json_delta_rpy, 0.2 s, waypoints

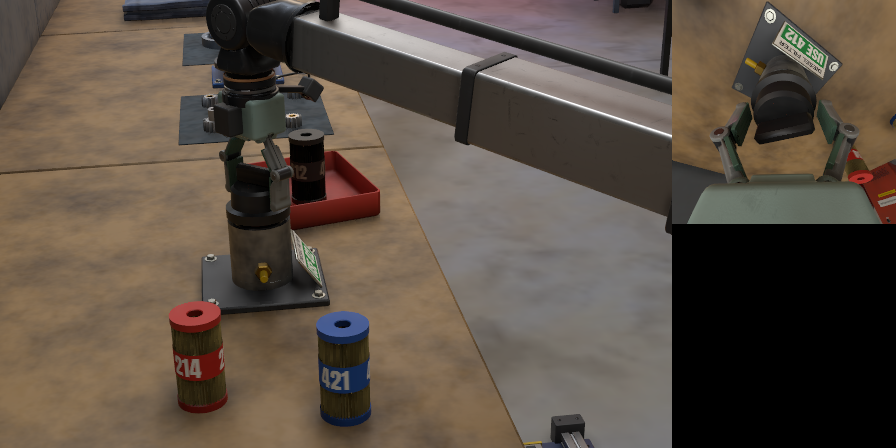R 704 597 127, 0 0 -100, -82 -57 0, 80. Base. Camera -599 632 646, 91 -9 -40, -12 -99 -3

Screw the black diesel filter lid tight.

{"arm": {"rotation": {"roll": 0.0, "pitch": 0.0, "yaw": 7.5}, "grip": 0.42}, "base": {"forward": -0.1, "left": 0.0, "turn_left": 0.0}}
